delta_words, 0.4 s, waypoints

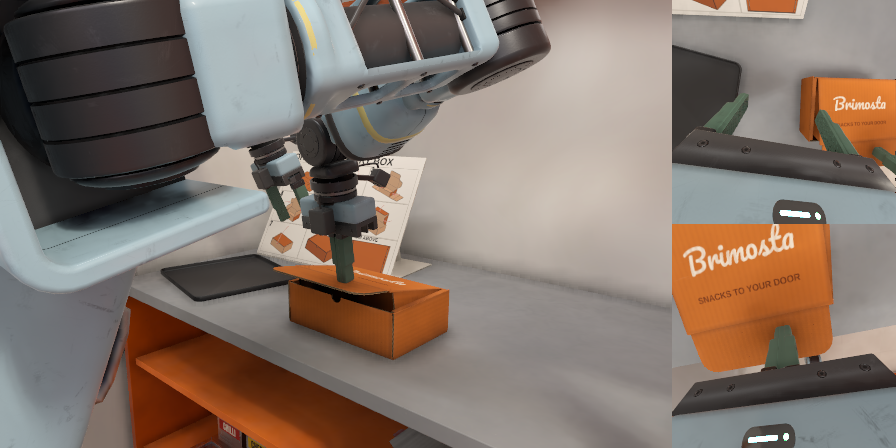R 13 237 791, 11 99 10, 73 -1 -68, 0. L -79 191 1034, 35 93 12, 56 -11 -82, 94. Base. Camera 361, 0 20 98, 100 1 0

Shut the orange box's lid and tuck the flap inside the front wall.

R down 3 near 1 open 1 L right 79 down 18 near 45 tipnear 8 cw 5 tipleft 1 open 8 B500500500
